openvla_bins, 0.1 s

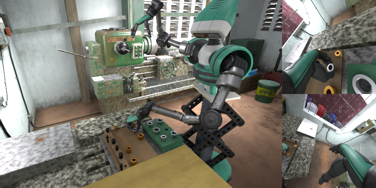R 4 -397 1103, 0 91 41, -99 5 -9, 96, tips 15 -12 123, 21 106 124, 4 106 125, -13 107 122, -28 104 102. L -43 228 1048, 0 91 41, 88 20 -44, 23, tips 15 -26 124, 24 -65 125, 6 -64 125, -10 -40 64, -21 -39 58. Base. Camera 683, -1 -91 -42

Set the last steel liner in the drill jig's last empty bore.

128 128 128 128 128 128 255 128 128 128 128 128 128 128 128 128 128 128 128 128 128 128 129 123 126 128 128 128 23 128 128 128 128 128 128 128 128 128 128 128 127 128 128 127 128 128 128
